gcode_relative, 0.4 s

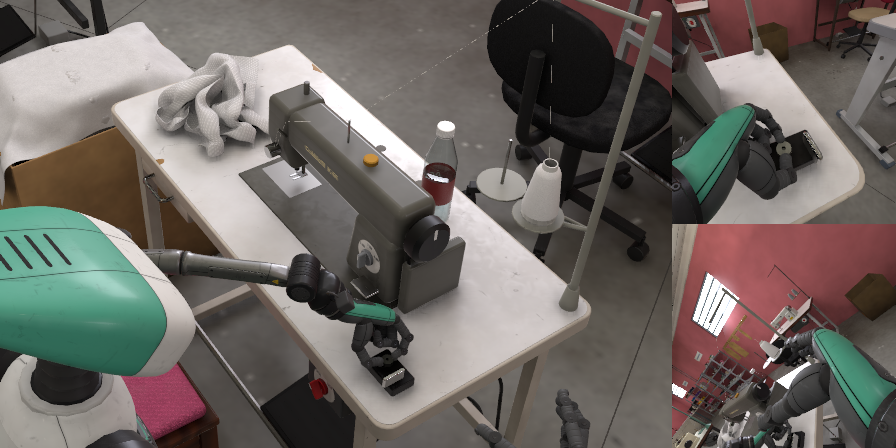R 543 -265 312, 20 98 1, 98 -20 8, 96, tips 15 -12 123, 21 106 124, 4 106 125, -13 107 122, -28 104 102. L 599 67 25, -5 -51 -86, -100 9 0, 7, tips 18 -32 106, 19 -63 107, 6 -45 63, -10 -43 56, -22 -42 51. Camera -93 -698 1315, 43 58 -69, 82 -57 4

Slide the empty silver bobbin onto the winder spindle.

T1 G91 G1 X0.1 Y0.2 Z0.0
T2 G91 G1 X0.4 Y0.2 Z-7.6 A0.0 B0.0 C0.0 S0.0
